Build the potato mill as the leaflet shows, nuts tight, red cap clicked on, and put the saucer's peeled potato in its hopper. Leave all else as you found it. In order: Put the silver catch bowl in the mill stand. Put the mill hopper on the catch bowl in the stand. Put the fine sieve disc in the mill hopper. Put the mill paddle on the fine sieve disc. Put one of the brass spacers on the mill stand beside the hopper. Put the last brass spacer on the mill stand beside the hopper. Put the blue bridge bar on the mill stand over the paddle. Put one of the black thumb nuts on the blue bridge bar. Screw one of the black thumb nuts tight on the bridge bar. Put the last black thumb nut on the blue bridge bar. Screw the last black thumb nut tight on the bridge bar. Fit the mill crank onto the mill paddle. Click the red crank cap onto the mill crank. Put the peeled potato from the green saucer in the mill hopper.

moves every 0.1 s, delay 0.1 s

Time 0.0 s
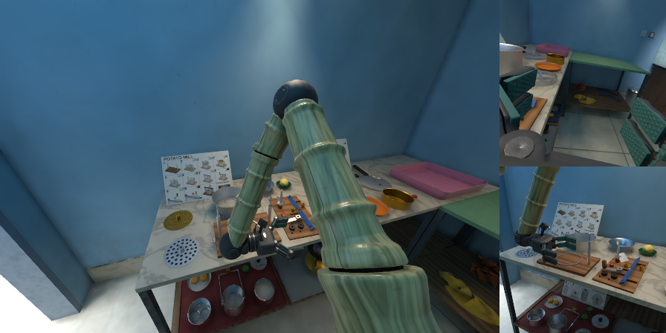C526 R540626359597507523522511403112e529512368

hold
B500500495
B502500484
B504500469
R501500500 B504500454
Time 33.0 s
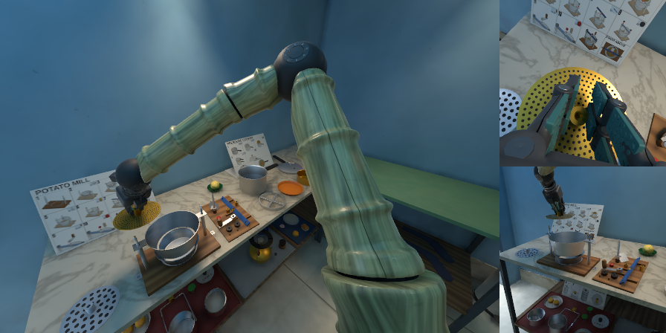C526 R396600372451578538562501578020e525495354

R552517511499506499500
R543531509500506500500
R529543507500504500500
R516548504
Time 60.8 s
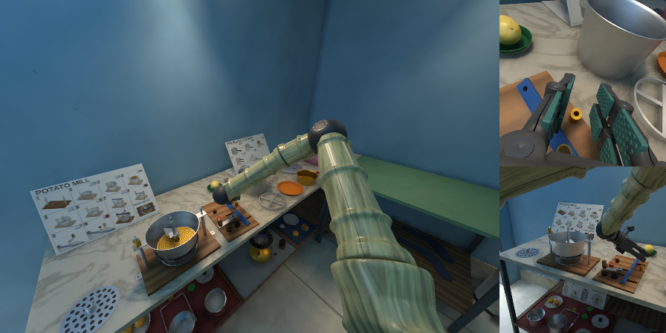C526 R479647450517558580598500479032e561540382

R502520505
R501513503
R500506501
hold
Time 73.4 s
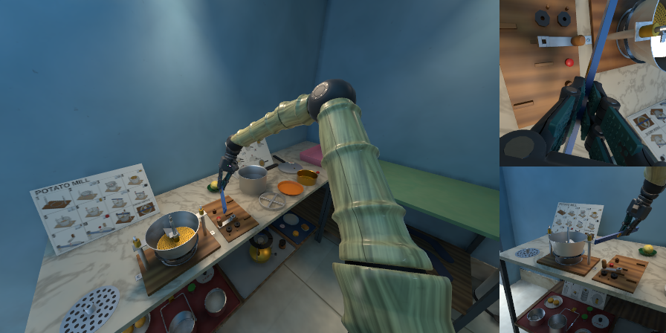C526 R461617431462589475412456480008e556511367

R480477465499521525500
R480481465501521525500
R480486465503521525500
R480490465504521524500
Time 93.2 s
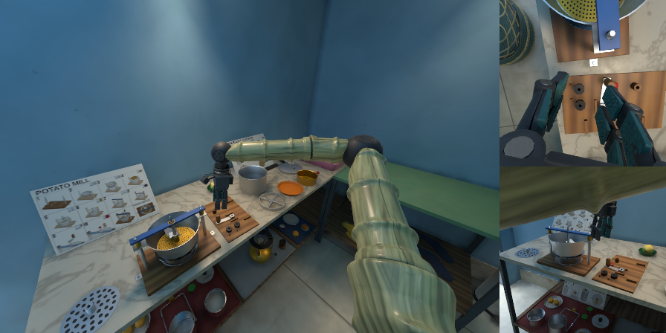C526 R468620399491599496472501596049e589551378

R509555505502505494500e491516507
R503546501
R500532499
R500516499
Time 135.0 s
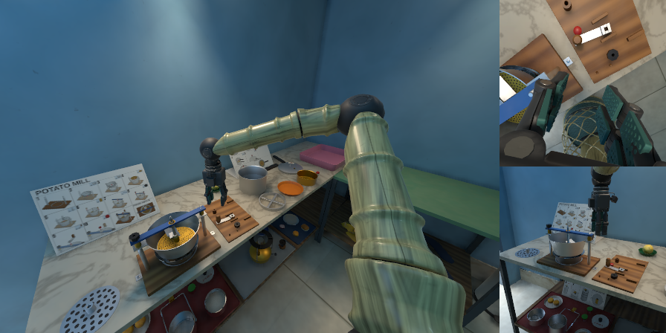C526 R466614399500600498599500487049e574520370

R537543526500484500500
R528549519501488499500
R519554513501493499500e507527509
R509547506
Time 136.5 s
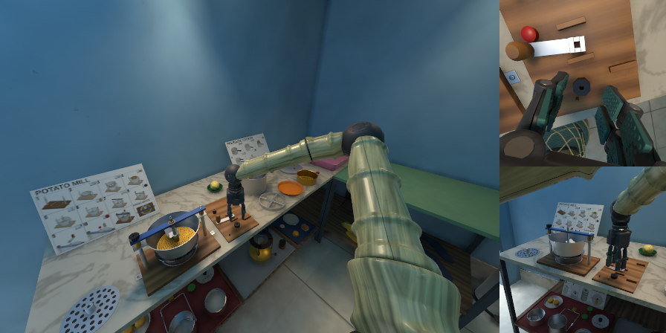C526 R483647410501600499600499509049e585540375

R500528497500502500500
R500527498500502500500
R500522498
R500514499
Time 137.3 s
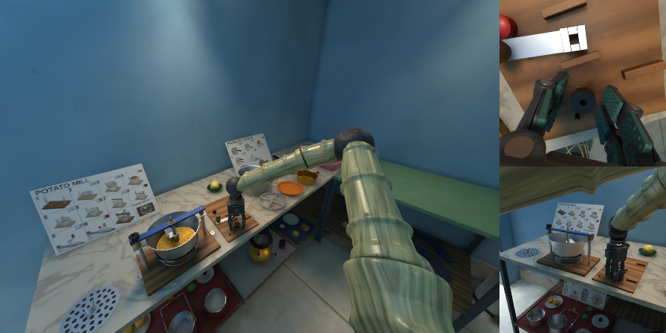C526 R483662409500600499600500505049e582545378

R500500500500500500460
R500500500500500500460
R500500499500500500460
R500500499500500500470
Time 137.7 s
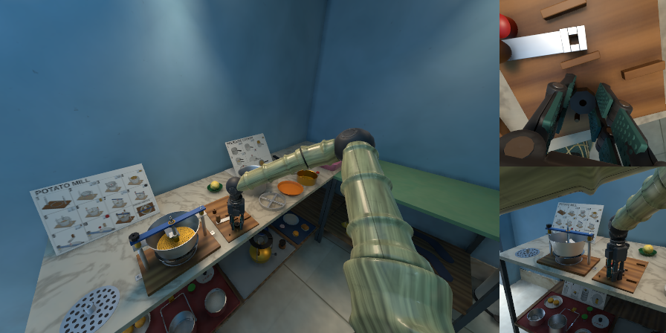C526 R483662409500600499600500505027e582545378

R499498500
R499488500
R497475498500499500500
R491461494501494500500
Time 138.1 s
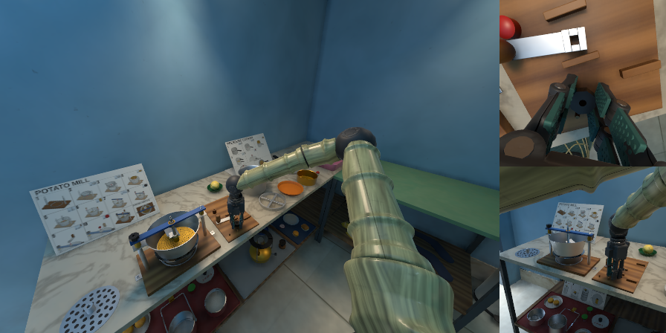C527 R483659409500600499600500506026e583544378

R483452491500487500500
R475449488500480499500
R470450485500474499500e487483498
R468451483499472500500
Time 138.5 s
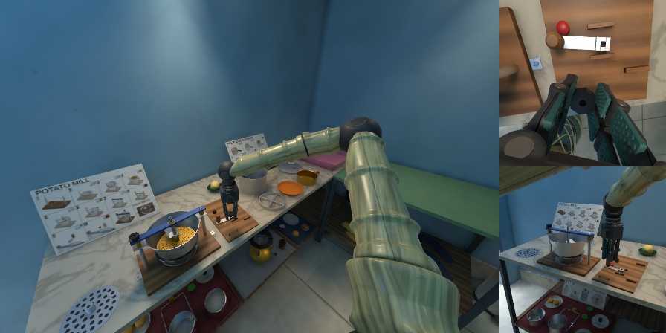C526 R474638405500600500596500529026e582536375

R468451483499471500500
R468451484500472500500
R468452484500472500500
R470458484499471500500
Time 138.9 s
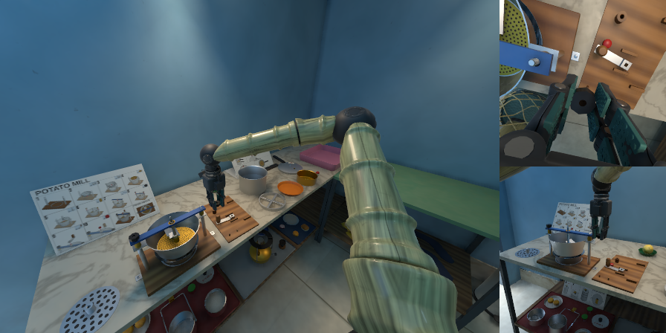C526 R461617398500600500574500567026e575529374

R473468486499472500500
R479488490500478500500
R485507493500485500500
R492518496500492500500
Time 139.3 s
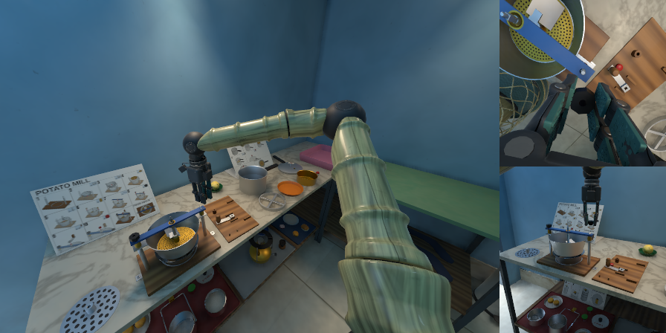C526 R450607393500600499545500589026e566524374

R497521499
R500513500
R500504499
hold
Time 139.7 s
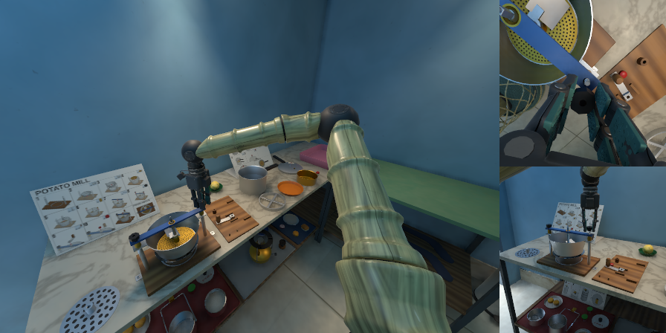C526 R449613392500600499541501591026e564527376

hold
hold
R498500501
R496501502
R495501502
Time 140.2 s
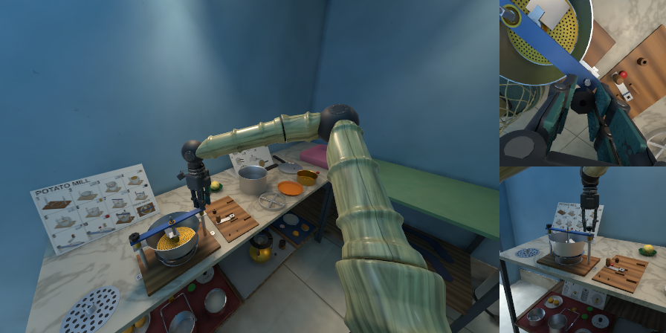C526 R448613392500600499541501591026e563527376

R495501503500500501500
R495501503
R495502502
R495502502
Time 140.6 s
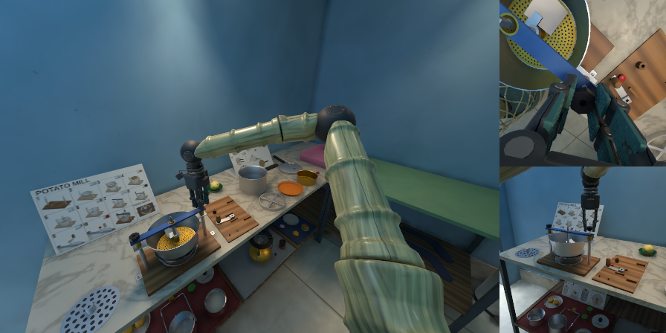C526 R446614393499600499541501591026e561528377

R497502501
R499504500
R500505500
R500506500
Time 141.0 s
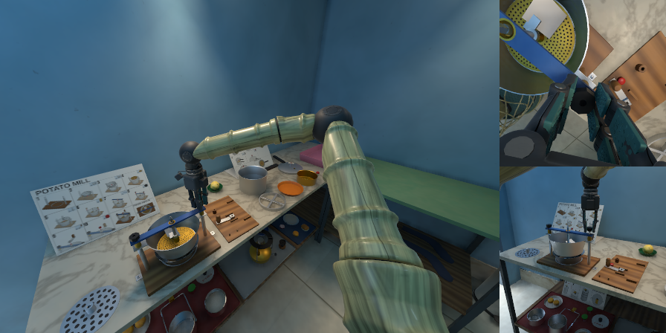C526 R445616394499600499541501591026e560528377

R500506500
R499507500
R499504500
hold
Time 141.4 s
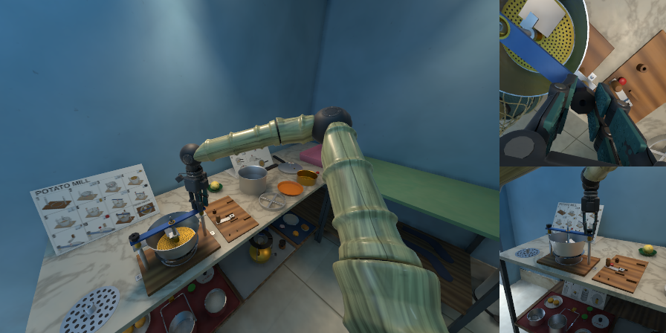C526 R445618394500600499541501591026e560529377

hold
R499504500500522500500
R499504500500544500500e496491496
R499504500500552500500e495490495
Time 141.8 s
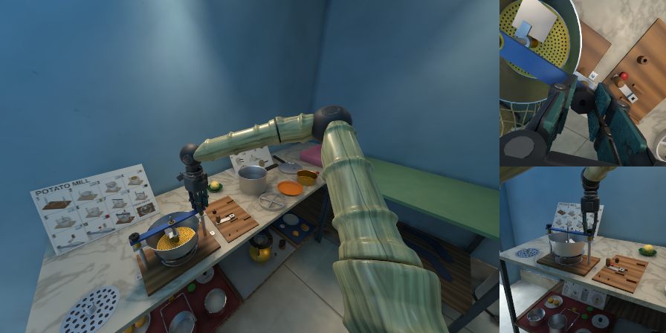C526 R445618394500600499560501580026e559528377

R499504500499553500500e493487494
R499504500500553500500e492484493
R499504500500553500500e491483492
R499504500500553500500
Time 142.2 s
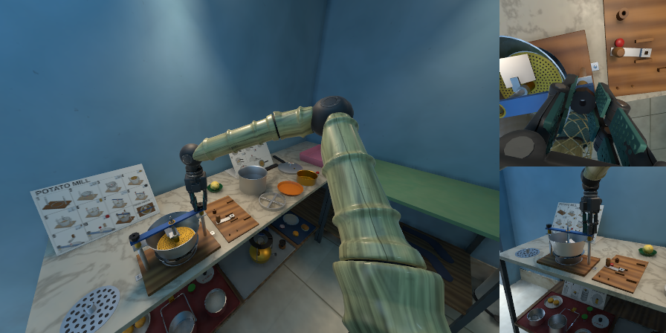C526 R445617394500600499599500513026e557522374

R499504500500553500500
R499504500500553500500
R499504500500553500500
R499503500500553500500
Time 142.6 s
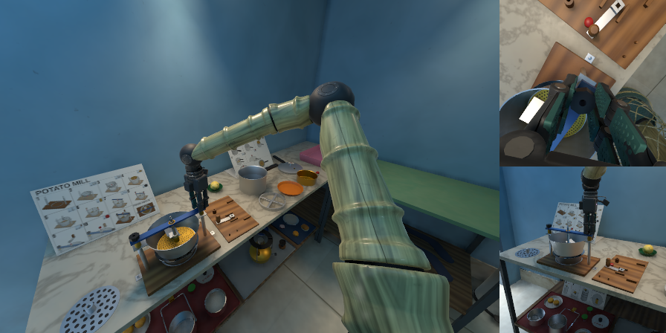C526 R445617394500600499578500437026e552513370

R499503500500553500500
R499503501500554500500
R499503501500550500500
R499503501500531500500
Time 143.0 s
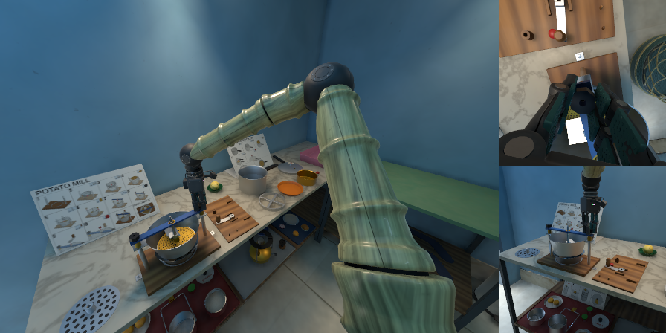C526 R445618394500600499509499400026e546503363

hold
R499503501500502500500
hold
R499500500
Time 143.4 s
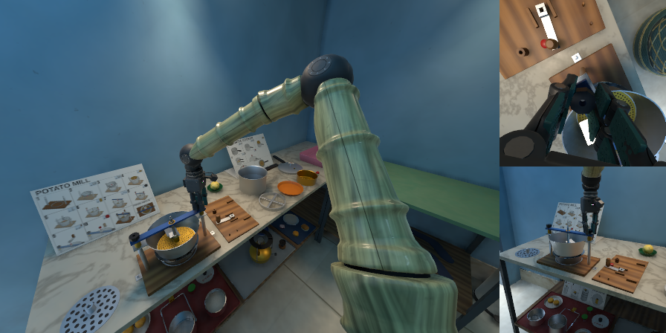C526 R445618394500600499491499400026e543500360

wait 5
R500500500
hold
R500500500500500500514
R499501500
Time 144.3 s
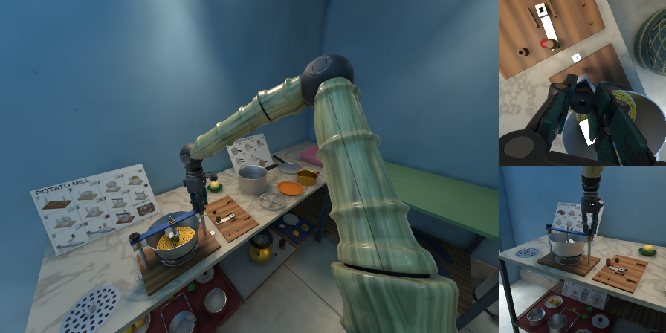C526 R445618394500600499491499400026e543500360

R499502500500498500500
R499502500500485500500
R500501500500466500500
R501501500500454500500
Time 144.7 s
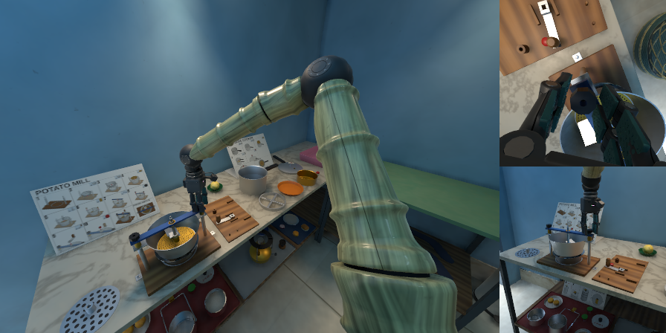C526 R445618394500600499501499400040e544501361

R500500500500450500500
R499500500500449500500
R499500500500449500500
R500501500500449500500
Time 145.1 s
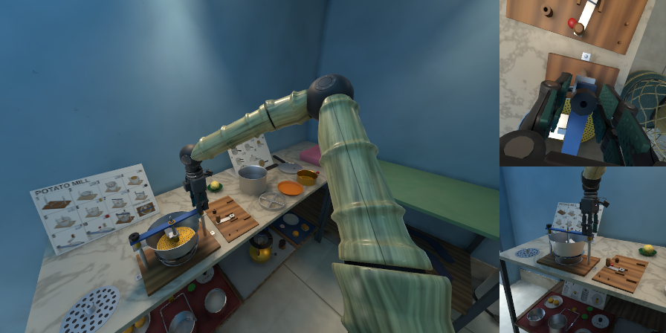C526 R445618394500600499568500427040e550510368

R500500499500449501500
R499500499500449501500
R500500499500449500500
R499500500500449500500
